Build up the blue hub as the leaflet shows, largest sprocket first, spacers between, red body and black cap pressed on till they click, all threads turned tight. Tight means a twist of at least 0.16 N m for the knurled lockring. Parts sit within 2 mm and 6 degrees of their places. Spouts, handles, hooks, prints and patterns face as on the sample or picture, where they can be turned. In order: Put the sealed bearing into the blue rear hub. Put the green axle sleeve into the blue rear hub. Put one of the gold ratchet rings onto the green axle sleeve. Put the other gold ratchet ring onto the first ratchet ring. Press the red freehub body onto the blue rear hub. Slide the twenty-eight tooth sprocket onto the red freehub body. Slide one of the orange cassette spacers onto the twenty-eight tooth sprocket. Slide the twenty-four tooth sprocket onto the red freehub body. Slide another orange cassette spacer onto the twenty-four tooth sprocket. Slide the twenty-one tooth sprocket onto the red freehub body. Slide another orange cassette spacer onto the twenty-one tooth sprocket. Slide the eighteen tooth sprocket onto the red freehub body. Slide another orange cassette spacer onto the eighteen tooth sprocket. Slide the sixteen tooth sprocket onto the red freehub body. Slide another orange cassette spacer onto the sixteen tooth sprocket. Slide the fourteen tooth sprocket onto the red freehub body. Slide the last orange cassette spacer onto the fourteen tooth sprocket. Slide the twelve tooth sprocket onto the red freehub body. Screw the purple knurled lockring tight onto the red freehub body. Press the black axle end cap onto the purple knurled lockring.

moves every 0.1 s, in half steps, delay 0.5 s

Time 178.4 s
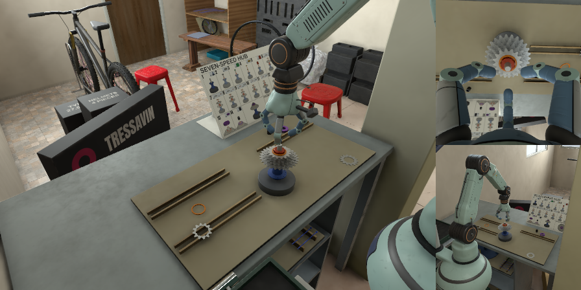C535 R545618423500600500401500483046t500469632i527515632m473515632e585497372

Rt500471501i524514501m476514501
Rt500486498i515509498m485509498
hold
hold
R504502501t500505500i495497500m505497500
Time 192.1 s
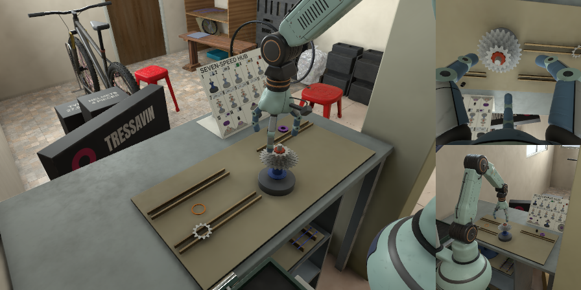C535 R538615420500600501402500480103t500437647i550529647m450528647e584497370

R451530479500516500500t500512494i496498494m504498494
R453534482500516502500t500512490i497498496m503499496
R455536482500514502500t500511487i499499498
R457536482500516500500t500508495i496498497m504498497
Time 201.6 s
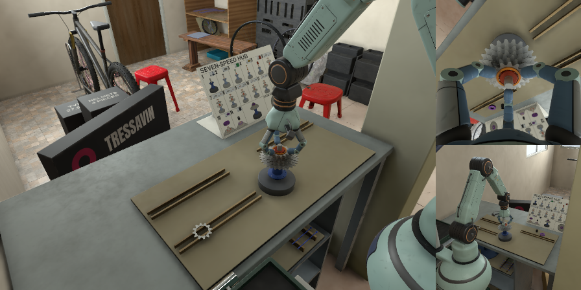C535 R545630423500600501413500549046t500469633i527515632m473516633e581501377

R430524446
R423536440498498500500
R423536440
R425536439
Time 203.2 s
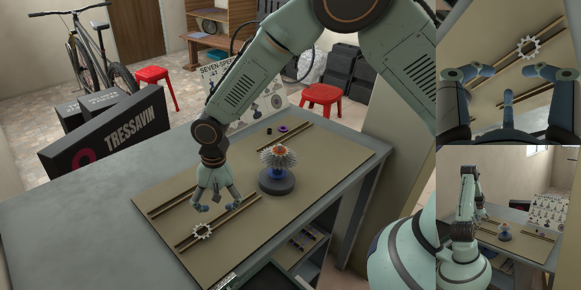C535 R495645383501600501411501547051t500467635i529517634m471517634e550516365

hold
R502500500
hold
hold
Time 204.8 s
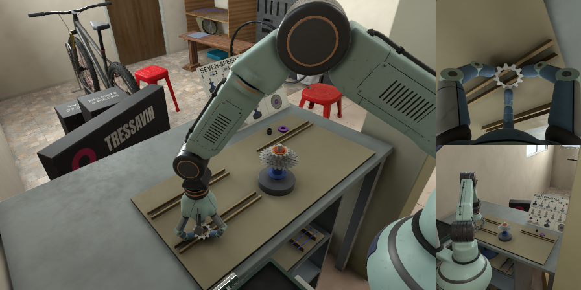C535 R486661377501600500411501546051t500467635i529517634m471517634e538530362

Rt500500499i497498498m505497497
hold
Rt500502499i496498498m506497498
Rt500503499i495498498
Rt500504498i494497497m507496497
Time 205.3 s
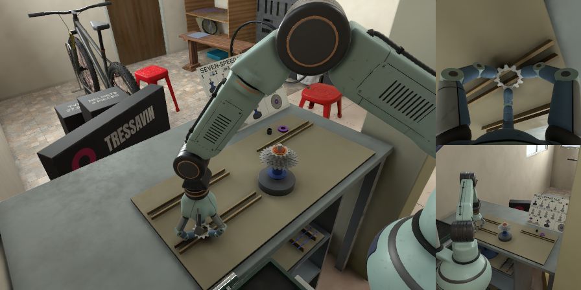C535 R486661377501600500411501546044t500471633i526516633m474515633e538530362

Rt500505498i493497497
Ri492497496m508495496
Rt500506497i491496496
Rm509494495
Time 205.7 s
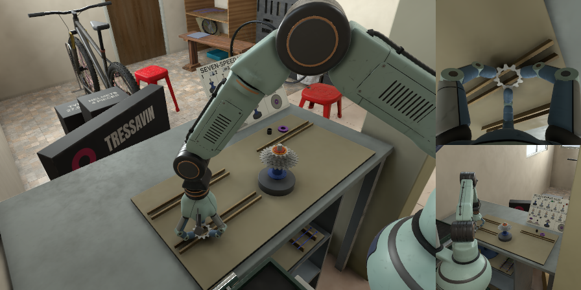C535 R486661377501600500411501546045t500469633i527515632m475514632e538530363

R500498500t500507497i490495495m510494495
R500492500
R502480502t500508496i488495494m511493494
R508462508
R521446517500498500500
R542438534500496500500
R563438549500496500500
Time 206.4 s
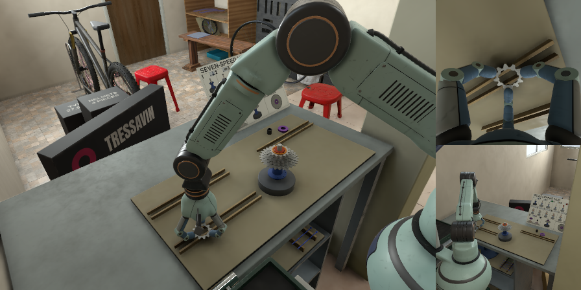C535 R486661377501600500411501546044t500469633i527514632m475514632e538530362

R574440557500496500500
R573442559500496498500
R573442559500496498500
R573442559500496498500
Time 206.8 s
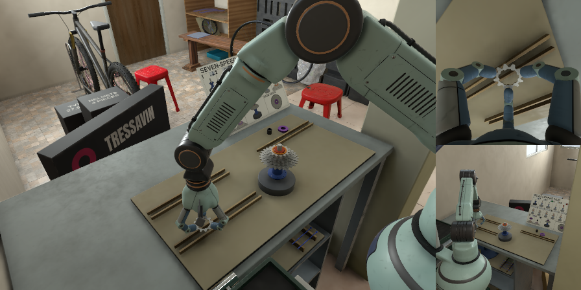C535 R487655378501600500411501546044t500469633i527514632m475514632e542524363

R573442559500496498500
R575444559500496498500
R577450560500496498500
R579458562500496498500i488496494m510492494
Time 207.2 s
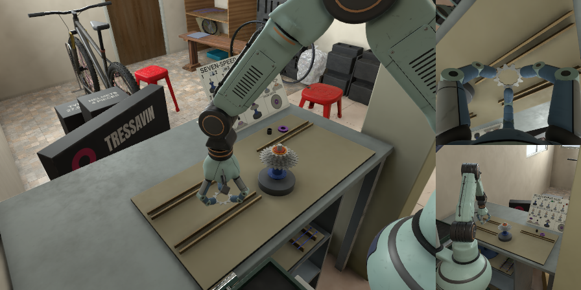C535 R503640390500600500410500543044t500469633i527514632m475514632e555512367

R582472567500494498500
R582488567500494498500
R571508559500496498500
R557524547502496498500
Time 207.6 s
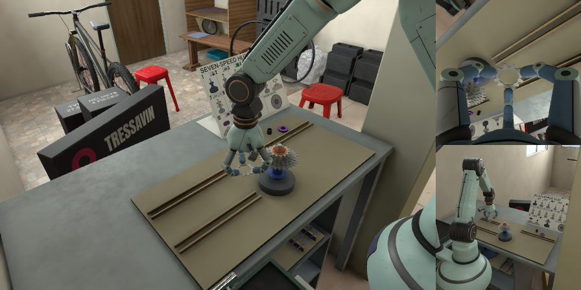C535 R517629401500600500409500540044t500469633i527514632m475514632e570503369

R535532528
R514530511
R502518502500500500500
hold
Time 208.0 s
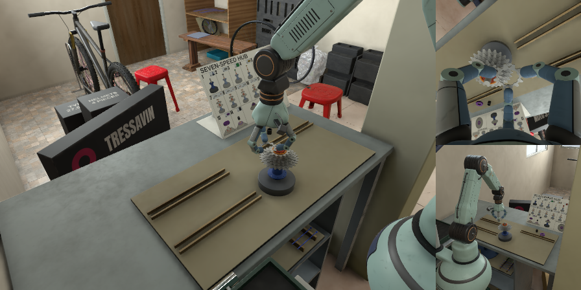C535 R537621417501600500407501536044t500469633i527514632m475514632e581498371

hold
hold
R500502500
R500506500500502500500
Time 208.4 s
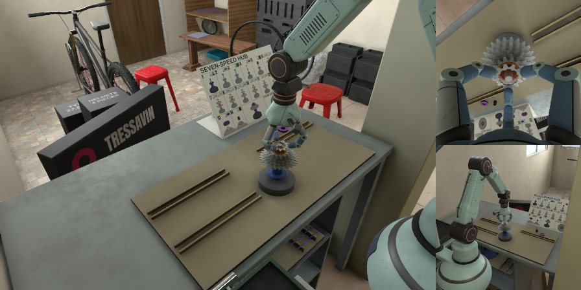C535 R545626423501600501406501535044t500469633i527514632m475514632e582500376

R500510500
R500510500
R500508500
hold
hold
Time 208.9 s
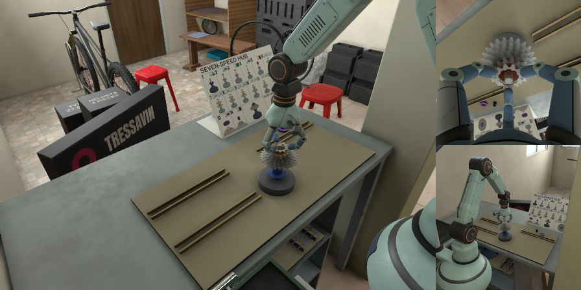C535 R545627423501600501406501535044t500469633i527514632m475514632e582501377

Ri488497495m510491494
hold
Rt500504498i494498497m505495497
Rt500499500i500499500m501500500
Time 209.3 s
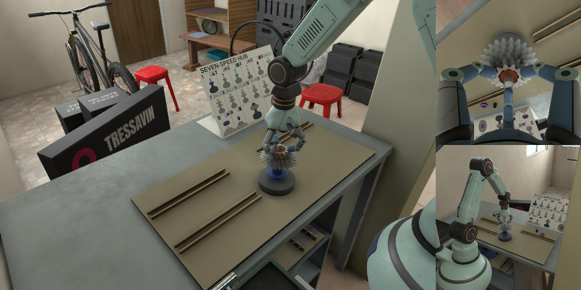C535 R545629423501600500407501535044t500469633i527514632m475514632e581502378

Rt500498503i502501501m498502500
Rt500498502i502501502
hold
hold
R500494500i501501501m498501502
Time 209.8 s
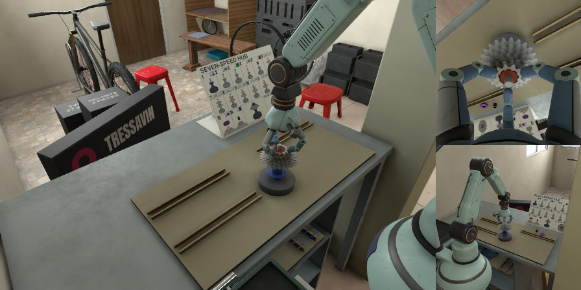C535 R545629423501600500407501536044t500469633i527515632m475514632e581502378

R500482500m498501502
R501466506500498500500t500501498i498500498m500500499
R504452517500496500500i498500498m501499499
R512466539500492500500
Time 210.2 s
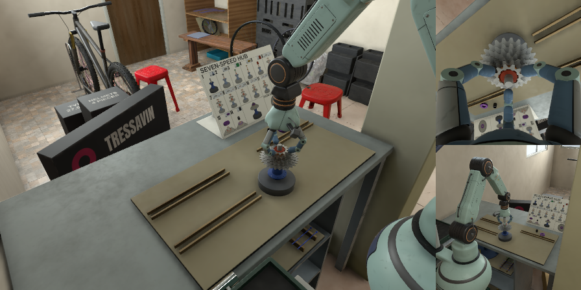C535 R545629423501600500407501536048t500467635i529515634m473516633e581502378

R518500569500488500500
R522528589500486500500
R524536595500484500500
R525538593500484500500
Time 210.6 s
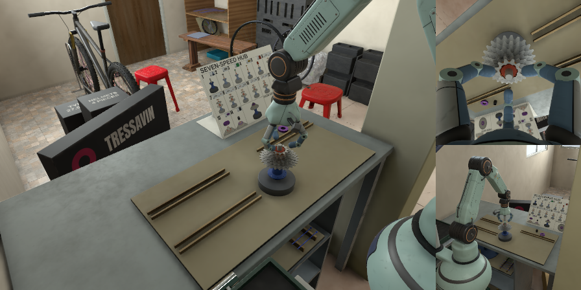C535 R545625424501600501406501535050t500467634i529516634m472516634e582500376

R525538591502484500500
R525538591502484500500
R525538593502484500500
R525540593502484500500
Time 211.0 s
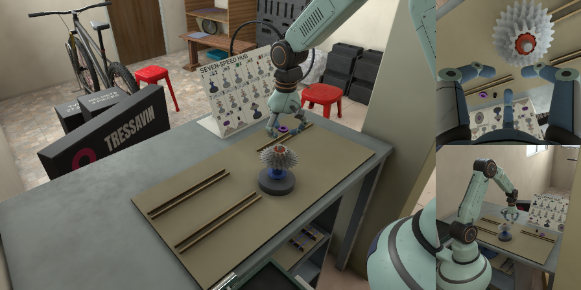C535 R550625440501600500403501526047t500468633i527516633m473516633e583503382

R525538593502484500500
R523538593502484500500
R523538591502484500500
R523538591502484500500
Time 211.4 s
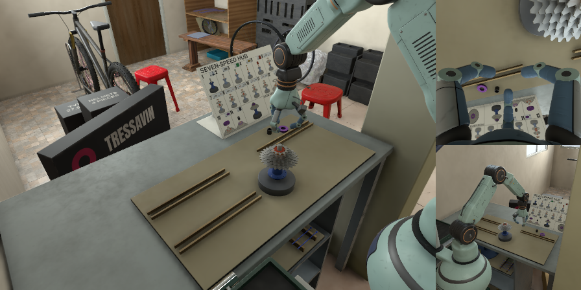C535 R555633460500600500401500514047t500468633i527516633m473516633e583514396

R525538593502484500500
R522542585502486500500
R518550567502488500500
R511548545502492500500
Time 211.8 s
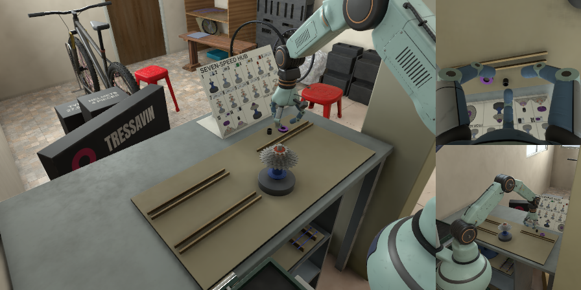C535 R560641480500600499400500502047t500468633i527516633m473516633e584528410

R504536521
R501522506
hold
hold
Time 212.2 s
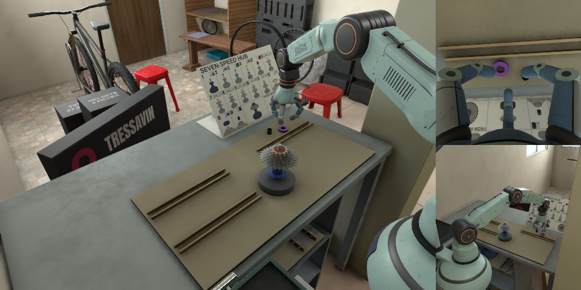C535 R566650499500600499400500490047t500468633i527516633m473516633e587548422

hold
R500508502500496498500
R498518502500494498500
R498522502
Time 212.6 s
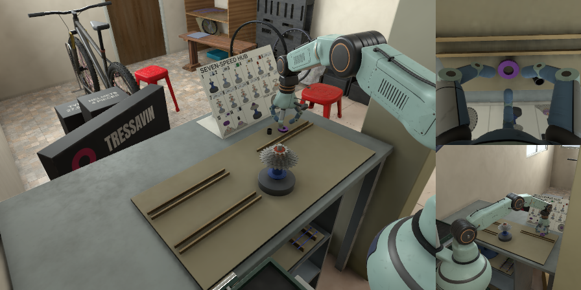C535 R567657503500600500401500488047t500468633i527516633m473516633e587561425

R498522500
R500520500
R500516500
R500508500
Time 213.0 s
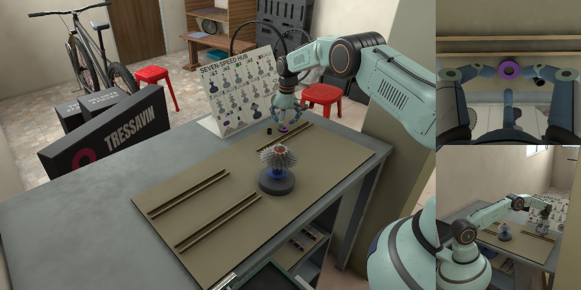C535 R567657503500600500401500487047t500468633i527516633m473516633e587561426

hold
R500500500t500504500i495497500m505497500
hold
Rm505497500
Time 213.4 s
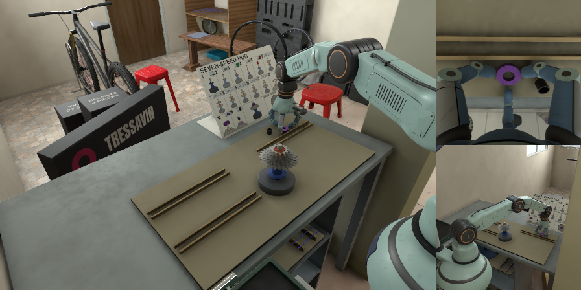C535 R567662503500600500401500485047t500468633i527516633m473516633e587565426

Rt500497501i500500499m505497500
Rm505497499
Rm505497500
Rt500500499i499499499m501500499
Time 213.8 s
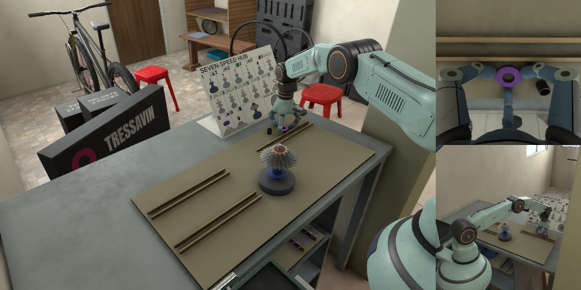C535 R567663503500600500401500485043t500470633i525515633m475514633e587565426

Rt500507497i491494496m508496495
Rt500513494i483490490m515492489
Rt500516492i479488486m519489485
Rm519490486
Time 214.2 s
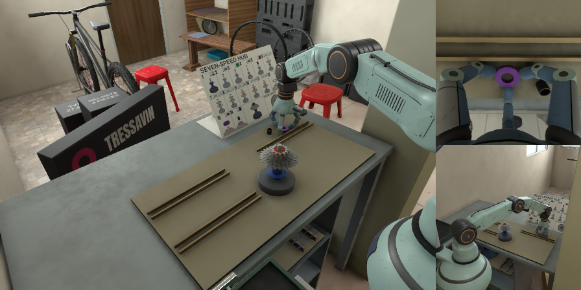C535 R567663503500600500401500485039t500468634i525515633m480511633e587565426

hold
Ri481488487
hold
Rm520491486
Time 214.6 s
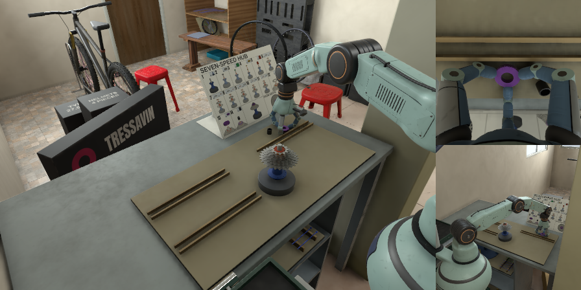C535 R567663503500600500401500485035t500470633i523513631m482509631e587565426

hold
R500492500
R500482500
R499468494500496500500
R497458485500488500500
R491456467500478500500
R486462450500468500500
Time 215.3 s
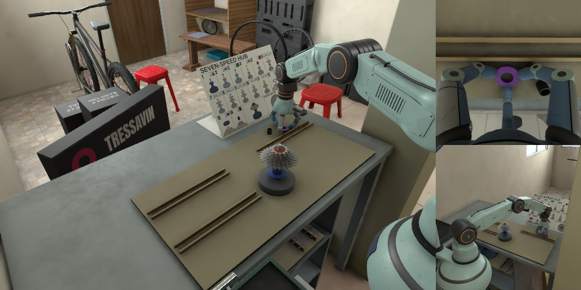C535 R567663503500600500401500485034t500471633i522513631m482509632e587565426

R484466443500464500500
R486470442500464500500
R486474442498462500500
R484474443498462500500
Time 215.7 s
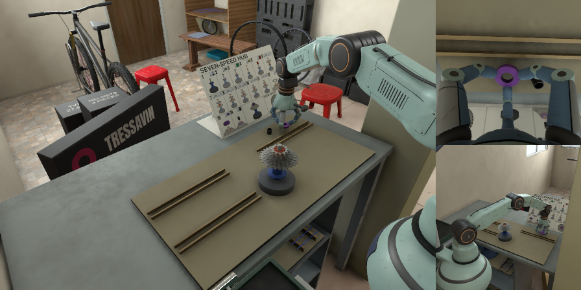C535 R566657502500600500402500481034t500471633i522513631m482509632e587559425

R484474443500464500500i481488488m520492486
R486472444500464500500
R486472444498464498500
R486474444498462498500
